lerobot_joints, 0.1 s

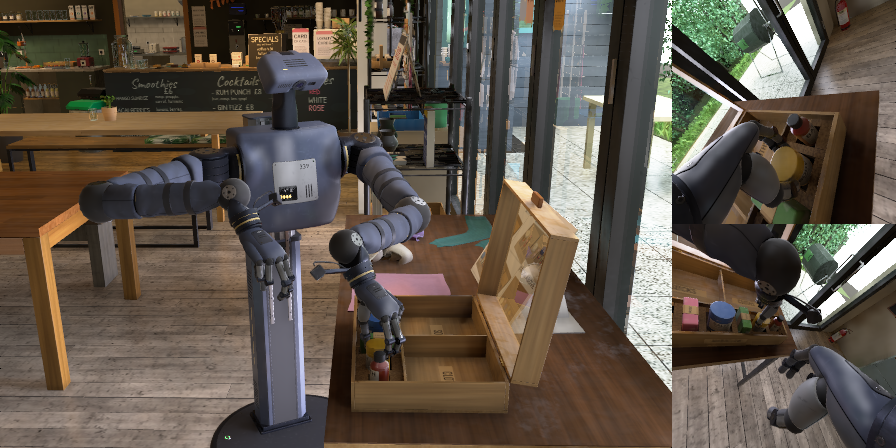R joints 86 63 -83 124 65 -67 45, 500 -198 183, 0 0 -100, 94 35 0, 51, tips 14 14 124, 24 79 125, 6 80 125, -10 40 66, -21 39 60. L joints 72 0 -76 63 30 -87 80, 664 -29 83, 2 0 -100, -94 -35 -2, 43, tips 15 -18 124, 24 -76 125, 7 -75 125, -10 -43 56, -22 -42 51. Torso joints 683. Base. Camera 1777 -603 743, -88 38 -30, 40 92 -2
{"right_j1.pos": 86.2, "right_j2.pos": 62.7, "right_j3.pos": -82.6, "right_j4.pos": 123.9, "right_j5.pos": 65.3, "right_j6.pos": -66.5, "right_j7.pos": 44.9, "right_grip.pos": 53, "right_thumb_x.pos": 14.5, "right_thumb_y.pos": 13.8, "right_thumb_z.pos": 124.1, "right_index_x.pos": 24.0, "right_index_y.pos": 79.3, "right_index_z.pos": 125.0, "right_middle_x.pos": 6.2, "right_middle_y.pos": 79.6, "right_middle_z.pos": 125.2, "right_ring_x.pos": -9.8, "right_ring_y.pos": 39.8, "right_ring_z.pos": 65.7, "right_little_x.pos": -21.0, "right_little_y.pos": 39.2, "right_little_z.pos": 59.8, "left_j1.pos": 71.8, "left_j2.pos": 0.4, "left_j3.pos": -75.9, "left_j4.pos": 63.2, "left_j5.pos": 30.0, "left_j6.pos": -86.6, "left_j7.pos": 80.4, "left_grip.pos": 44, "left_thumb_x.pos": 15.1, "left_thumb_y.pos": -18.1, "left_thumb_z.pos": 124.1, "left_index_x.pos": 23.9, "left_index_y.pos": -76.0, "left_index_z.pos": 125.1, "left_middle_x.pos": 6.5, "left_middle_y.pos": -75.2, "left_middle_z.pos": 124.8, "left_ring_x.pos": -10.0, "left_ring_y.pos": -42.9, "left_ring_z.pos": 55.9, "left_little_x.pos": -21.8, "left_little_y.pos": -41.6, "left_little_z.pos": 50.6, "t1.pos": 683.0, "forward.pos": 0.0, "left.pos": 0.0, "turn_left.pos": 0.0}

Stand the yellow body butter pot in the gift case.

{"right_j1.pos": 86.2, "right_j2.pos": 62.7, "right_j3.pos": -82.6, "right_j4.pos": 123.9, "right_j5.pos": 65.3, "right_j6.pos": -66.5, "right_j7.pos": 44.9, "right_grip.pos": 53, "right_thumb_x.pos": 14.6, "right_thumb_y.pos": 14.6, "right_thumb_z.pos": 124.1, "right_index_x.pos": 24.1, "right_index_y.pos": 79.5, "right_index_z.pos": 125.0, "right_middle_x.pos": 6.3, "right_middle_y.pos": 79.6, "right_middle_z.pos": 125.1, "right_ring_x.pos": -9.9, "right_ring_y.pos": 40.0, "right_ring_z.pos": 65.0, "right_little_x.pos": -21.1, "right_little_y.pos": 39.2, "right_little_z.pos": 59.5, "left_j1.pos": 71.4, "left_j2.pos": 0.3, "left_j3.pos": -76.1, "left_j4.pos": 62.9, "left_j5.pos": 29.7, "left_j6.pos": -86.1, "left_j7.pos": 80.6, "left_grip.pos": 29, "left_thumb_x.pos": 16.0, "left_thumb_y.pos": -32.0, "left_thumb_z.pos": 122.4, "left_index_x.pos": 23.4, "left_index_y.pos": -68.4, "left_index_z.pos": 124.0, "left_middle_x.pos": 6.3, "left_middle_y.pos": -69.7, "left_middle_z.pos": 123.8, "left_ring_x.pos": -10.1, "left_ring_y.pos": -43.1, "left_ring_z.pos": 55.8, "left_little_x.pos": -21.4, "left_little_y.pos": -41.6, "left_little_z.pos": 50.6, "t1.pos": 683.0, "forward.pos": 0.2, "left.pos": 0.0, "turn_left.pos": 0.0}
